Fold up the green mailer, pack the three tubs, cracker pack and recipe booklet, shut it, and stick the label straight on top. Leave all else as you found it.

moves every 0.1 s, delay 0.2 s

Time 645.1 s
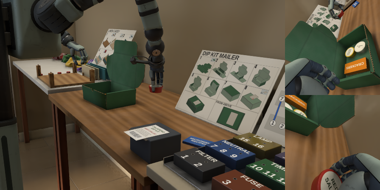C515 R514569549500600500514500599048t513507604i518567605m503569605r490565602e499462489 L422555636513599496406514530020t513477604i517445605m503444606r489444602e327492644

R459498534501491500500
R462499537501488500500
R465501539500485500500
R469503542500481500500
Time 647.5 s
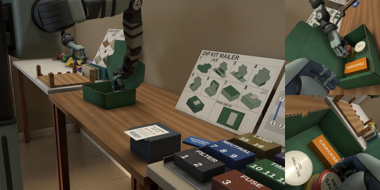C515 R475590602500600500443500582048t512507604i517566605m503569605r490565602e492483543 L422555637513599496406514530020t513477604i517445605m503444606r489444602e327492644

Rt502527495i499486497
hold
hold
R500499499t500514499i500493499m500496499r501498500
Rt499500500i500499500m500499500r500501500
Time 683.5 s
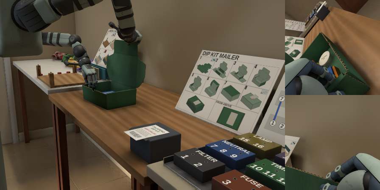C515 R489529614472559576571460557000t515532604i518543606m504540603r490536601e482470508 L436585623504600495436506576005t513470604i517453605m503452605r489451603e358525664

R485503487519500477500e509548502
R479507482520500476500e507552505 Lt502489496i500506498
R479514482519501476500e501562504 Lt502487496i500507498m501504499
R483522485518501477500e497567500 Lt502486495
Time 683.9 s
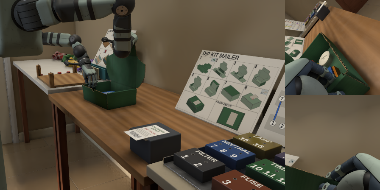C515 R485529611489543590552426542000t516532604i518544606m504539602r490534601e486487508 L436585624504600495436506576005t513470604i517452604m503452605r489451603e358525664

R490531490513500483500t497527485r501499499e492562500 Li499508497m501505498r501504499
R496536495508500490500t497525486i497476487m500495497r502496497e489553501 Lt502487496m500505498
R502535501i497478489r503492495e489541502 Lt502489496i499507497
R507532504i497480490m501492496r503487493e490531503 Lt502490497i500507498
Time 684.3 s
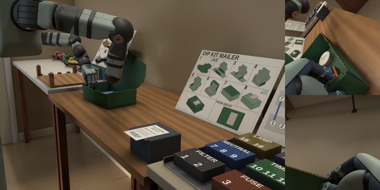C515 R479537606499523597528407523000t515534604i518542606m504543604r489541603e485511508 L436585623504600495436507576005t513470604i518452605m504451605r489451603e358525664

R506521503t501528485i498485492r502486492 Lt501491497i500506498m500504498
R502513500t502530485i498488494m501492496
Lt501492497i500506498
Rt503530486m499491495r498486492 Lt501493498i500505498r500503499
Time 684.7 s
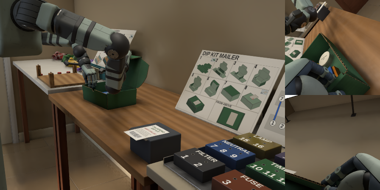C515 R481545608501520598525405519000t511530604i518539604m505544605r493547605e482523509 L436585623504600495436507576005t513470604i518452605m503451605r490451603e358525664

Rt503523490i498490495m500492496r498490495 Lt501495499i500504499m500503499r500502499
Rt501508498i499497499m500497499r499496499 Lt500498500i500501500m500501500r500501500
Rt501499500i499500500m501499500r502499500 Lt500500499i499500500m500499500r500499500
Ri499500500m501500500r502499500 Lt500500499i500499500
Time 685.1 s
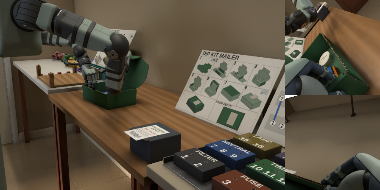C515 R481545608501520598526405519000t510530604i519539605m503546605r492548604e482524509 L436585623504600495436507576006t513470604i518452605m503451605r489451603e358525663

Rt500499499i499500500m501500499r501499499 Lt500501500m500499500r500499500
R499502499499499501500t500499499i500501500m500500499r501499499 Lt500501500i500499500m500499500r500499500
Rt500497499i500503500m500502499r501501499 Lt500503501i500497500m500497500r500497500
Rt501494500i500509501m499507500r500504499 Lt500506500i500492500m500493500r500492499
